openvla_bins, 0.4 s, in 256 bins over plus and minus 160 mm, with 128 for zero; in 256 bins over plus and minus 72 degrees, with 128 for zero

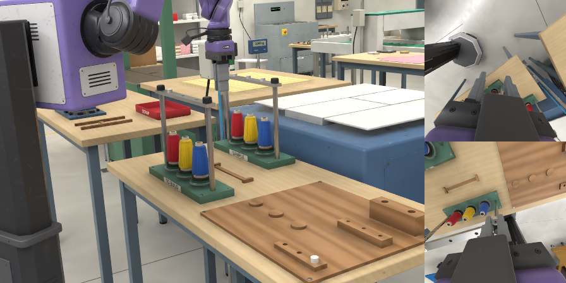R 26 -149 1503, 6 97 24, 36 20 -91, 14. L -462 -243 1754, 6 97 25, 36 -25 90, 41. Base. Camera 534, -6 -97 -25

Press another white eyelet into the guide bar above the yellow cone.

76 107 179 128 122 126 0 128 128 128 128 128 128 112 128 128 128
